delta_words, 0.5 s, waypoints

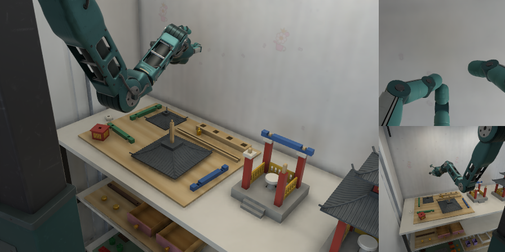R 20 394 1274, 42 12 90, 54 -83 -14, 26, tips 0 -9 153, 40 23 152, -8 4 153. Base. Camera 732, 1 50 87, 100 -2 0

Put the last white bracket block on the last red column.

R left 79 down 27 away 28 cw 7 tipleft 33 close 1t500500500i500500500m500499500 B500500500
